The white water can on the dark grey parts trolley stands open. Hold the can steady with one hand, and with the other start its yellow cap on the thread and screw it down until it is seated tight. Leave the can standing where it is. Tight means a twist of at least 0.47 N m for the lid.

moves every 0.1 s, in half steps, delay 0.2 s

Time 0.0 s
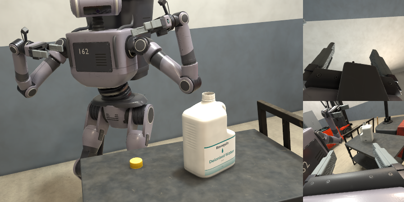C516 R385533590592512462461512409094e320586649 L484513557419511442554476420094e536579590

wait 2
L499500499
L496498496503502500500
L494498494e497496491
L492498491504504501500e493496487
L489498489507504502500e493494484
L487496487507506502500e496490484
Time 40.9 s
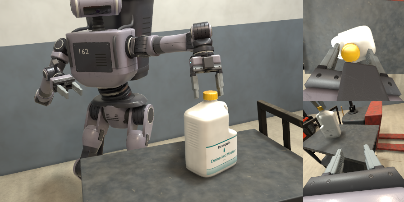C516 R413573548562531428425500434052e345596637 L541566490504594466401500488070e543531580

L450456526
L433472531
L423482533
L429486530e503492506
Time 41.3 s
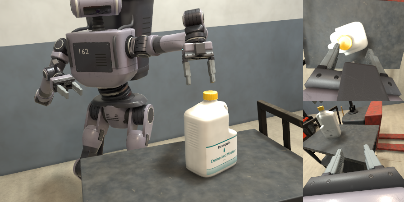C516 R413573548562531428425500434052e345596637 L533556495504594466401500488070e543529580

L443490525
L464494515
hold
L496500501
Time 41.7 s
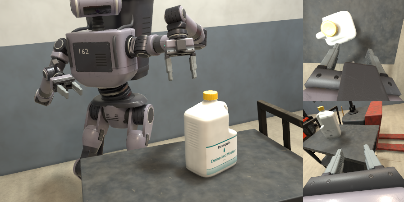C516 R413573548562531428425500434052e345596637 L520553501504594466401500488070e544528581

hold
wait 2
L501500499
L501502496
hold
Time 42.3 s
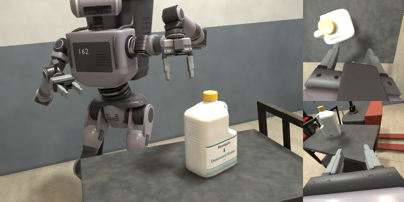C516 R413573548562531428425500434052e345596637 L519553501504594467401500488070e544528581

hold
hold
hold
hold
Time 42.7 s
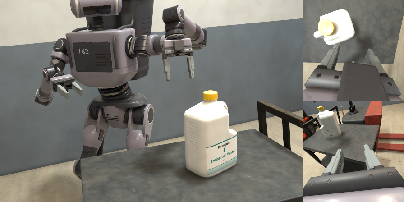C516 R413573548562531428425500434052e345596637 L519553500504594467401500488070e543528581

hold
hold
hold
hold
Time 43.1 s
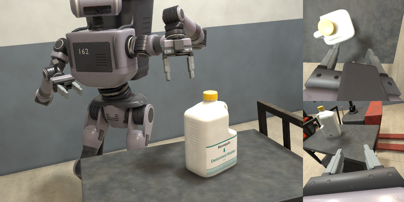C516 R413573548562531428425500434052e345596637 L519553500504594467401500488070e543528581

hold
hold
hold
hold
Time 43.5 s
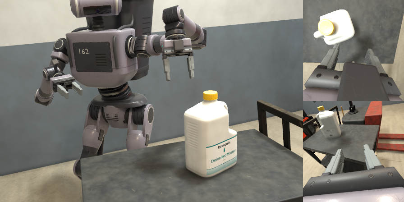C516 R413573548562531428425500434052e345596637 L519553500504594467401500488070e543528581

done
